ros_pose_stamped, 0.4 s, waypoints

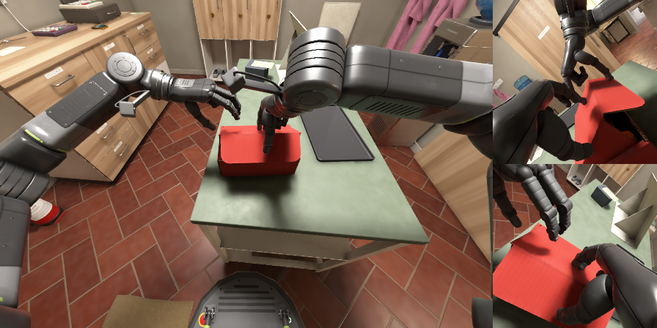R 486 -43 156, -4 10 -99, 100 4 -3, 73, tips 15 3 125, 23 90 125, 7 91 125, -10 40 66, -21 39 60. L 531 65 173, 4 -55 -83, 7 83 -55, 70, tips 15 -4 124, 24 -88 125, 6 -89 125, -10 -41 65, -21 -40 58. Base. Head 0 41. Camera 167 2 444, 62 0 -78, 1 -100 0
right_pose: {position: {x: 0.4863, y: -0.0433, z: 0.1557}, orientation: {x: -0.692, y: -0.720, z: -0.025, w: 0.048}}
right_gripper: {position: 0.0727}
right_thumb: {thumb_x: 0.0149, thumb_y: 0.0032, thumb_z: 0.1246}
right_index: {index_x: 0.0235, index_y: 0.0904, index_z: 0.1251}
right_middle: {middle_x: 0.0068, middle_y: 0.0913, middle_z: 0.1250}
right_ring: {ring_x: -0.0100, ring_y: 0.0401, ring_z: 0.0661}
right_little: {little_x: -0.0215, little_y: 0.0392, little_z: 0.0595}
left_pose: {position: {x: 0.5312, y: 0.0653, z: 0.1732}, orientation: {x: 0.027, y: 0.956, z: -0.289, w: 0.029}}
left_gripper: {position: 0.0697}
left_thumb: {thumb_x: 0.0151, thumb_y: -0.0041, thumb_z: 0.1243}
left_index: {index_x: 0.0238, index_y: -0.0883, index_z: 0.1254}
left_middle: {middle_x: 0.0060, middle_y: -0.0895, middle_z: 0.1250}
left_ring: {ring_x: -0.0097, ring_y: -0.0408, ring_z: 0.0646}
left_little: {little_x: -0.0209, little_y: -0.0397, little_z: 0.0582}
base: {forward: 0.0000, left: 0.0000, turn_left: 0.000}
head: {pan: 0.005, tilt: 0.716}

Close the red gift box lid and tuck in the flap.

right_pose: {position: {x: 0.4864, y: -0.0436, z: 0.1553}, orientation: {x: -0.692, y: -0.720, z: -0.024, w: 0.049}}
right_gripper: {position: 0.0729}
right_thumb: {thumb_x: 0.0150, thumb_y: 0.0030, thumb_z: 0.1245}
right_index: {index_x: 0.0234, index_y: 0.0907, index_z: 0.1263}
right_middle: {middle_x: 0.0060, middle_y: 0.0903, middle_z: 0.1260}
right_ring: {ring_x: -0.0100, ring_y: 0.0400, ring_z: 0.0657}
right_little: {little_x: -0.0213, little_y: 0.0394, little_z: 0.0596}
left_pose: {position: {x: 0.6099, y: 0.0245, z: 0.1564}, orientation: {x: 0.003, y: 0.986, z: -0.156, w: 0.062}}
left_gripper: {position: 0.0836}
left_thumb: {thumb_x: 0.0151, thumb_y: 0.0025, thumb_z: 0.1243}
left_index: {index_x: 0.0238, index_y: -0.0958, index_z: 0.1253}
left_middle: {middle_x: 0.0059, middle_y: -0.0968, middle_z: 0.1250}
left_ring: {ring_x: -0.0097, ring_y: -0.0408, ring_z: 0.0656}
left_little: {little_x: -0.0209, little_y: -0.0387, little_z: 0.0594}
base: {forward: 0.0000, left: -0.0002, turn_left: 0.000}
head: {pan: 0.003, tilt: 0.717}
